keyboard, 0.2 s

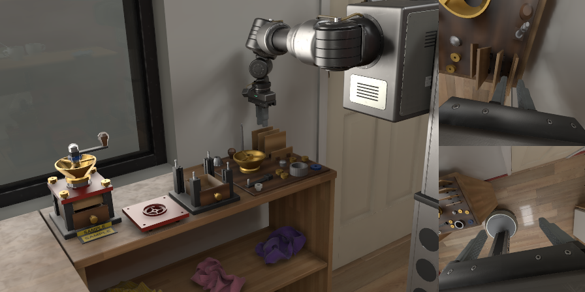R 532 307 1769, 0 100 0, 85 0 52, 110. L 132 558 1745, 0 100 1, -54 0 84, 22. Base. Camera 674, -2 35 94, 100 5 0

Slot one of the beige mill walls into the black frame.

L> f6
